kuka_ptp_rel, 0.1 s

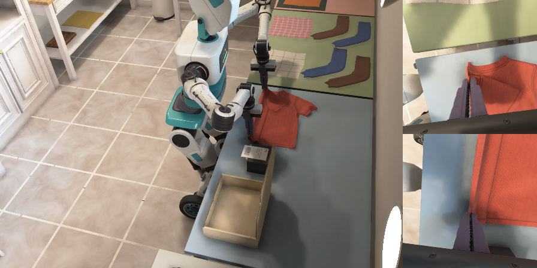R joints 99 56 -113 140 -103 76 -1, 307 -201 49, 9 -1 -100, 99 -6 9, 3. L joints 102 48 -115 135 -101 73 -6, 331 172 49, 9 0 -100, 99 -6 9, 5. Torso joints 313. Base. Camera 508 -1650 1452, -22 69 -69, 97 23 -7

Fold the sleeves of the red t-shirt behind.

R: PTP_REL {A1 -0.56, A2 0.04, A3 -0.32, A4 0.24, A5 -0.46, A6 -0.25, A7 0.29}
R: GRIP(0.0)
L: PTP_REL {A1 -0.04, A2 0.06, A3 -0.66, A4 0.08, A5 0.14, A6 -0.55, A7 -0.06}
L: GRIP(6.7)
